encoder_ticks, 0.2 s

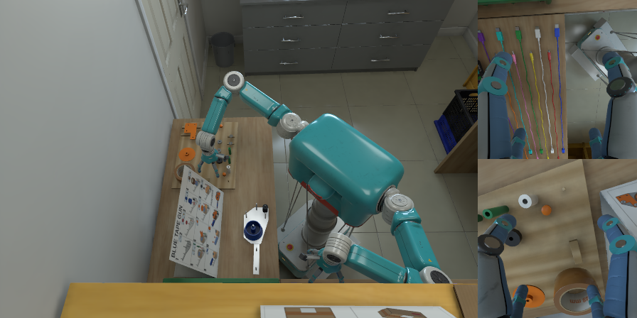R joints 92 102 -104 115 100 -70 41, 360 -478 113, -1 1 -100, 97 -26 -2, 122, tips 0 -68 123, 67 0 124, 0 67 123, -67 0 123. L joints 100 70 -65 112 -65 101 -23, 390 234 305, 0 0 -100, 0 -100 0, 126, tips 0 73 123, 73 0 123, 0 -73 123, -73 0 123. Torso joints 405. Camera 773 310 1476, -33 -44 -83, -75 66 -5
3092,3213,869,3354,3190,1256,2516,122,0,-68,123,67,0,124,0,67,123,-67,0,123,3187,2844,1309,3321,1308,3195,1792,126,0,73,123,73,0,123,0,-73,123,-73,0,123,405

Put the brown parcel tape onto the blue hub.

3119,3155,809,3205,3232,1277,2417,122,0,-67,124,67,0,123,0,68,124,-68,0,124,3186,2844,1308,3322,1307,3194,1792,126,0,73,123,73,0,123,0,-73,123,-73,0,123,406
